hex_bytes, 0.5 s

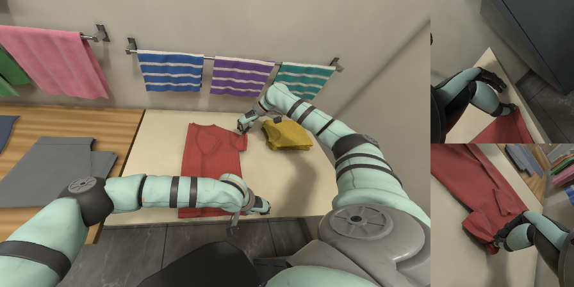R 179 468 450, 12 99 1, -99 12 -7, 0, tips 12 33 105, 18 41 105, 3 39 105. L 185 509 120, 10 99 1, -99 10 -7, 36, tips 13 -15 104, 18 -64 105, 4 -64 105. Base. Head -26 39. Camera 1265, 8 78 62, 99 -10 0

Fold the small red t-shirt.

800800800800800800FEC8008008008008008008008008007B482E6EE7478008208007F28368038007E58008007E5800800800800800800
